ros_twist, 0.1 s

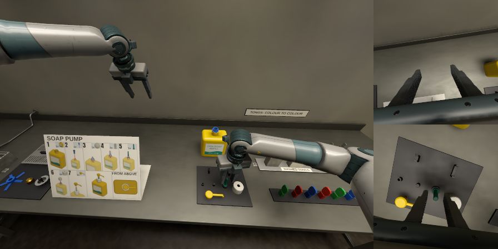R 499 -171 66, 0 0 -100, 16 -99 0, 40. L 733 244 377, 42 0 -91, -1 -100 0, 75. Base. Camera 142 4 682, 78 3 -63, 4 -100 0

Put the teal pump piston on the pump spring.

right_twist: {linear: {x: 0.000, y: 0.000, z: 0.000}, angular: {x: -0.01, y: 0.03, z: 0.00}}
right_gripper: {position: 0.008}
left_twist: {linear: {x: 0.000, y: 0.000, z: 0.000}, angular: {x: 0.00, y: 0.00, z: 0.00}}
left_gripper: {position: 0.075}
cmd_vel: {linear: {x: 0.000, y: 0.000}, angular: {z: 0.00}}
